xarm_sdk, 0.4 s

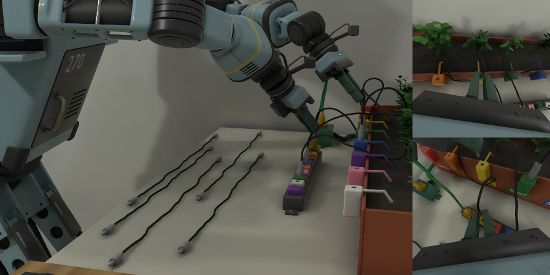R 644 58 107, 57 35 -75, 51 -86 -1, 11. L 751 106 174, 62 -24 -75, -36 -93 0, 10. Base. Camera 606 -1312 386, -15 96 -22, 99 15 0
right.set_servo_cartesian([644.2, 58.4, 107.3, -179.5, -41.8, 30.6])
right.set_gripper_position(83)
left.set_servo_cartesian([750.5, 106.2, 174.2, 179.9, -41.5, -21.1])
left.set_gripper_position(78)
base.move(0.0, 0.0, 0.0)

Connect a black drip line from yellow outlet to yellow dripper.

right.set_servo_cartesian([636.0, 60.0, 92.9, -179.5, -41.6, 30.6])
right.set_gripper_position(0)
left.set_servo_cartesian([755.7, 104.3, 169.5, 179.9, -41.6, -21.1])
left.set_gripper_position(0)
base.move(-0.2, 0.1, 0.0)
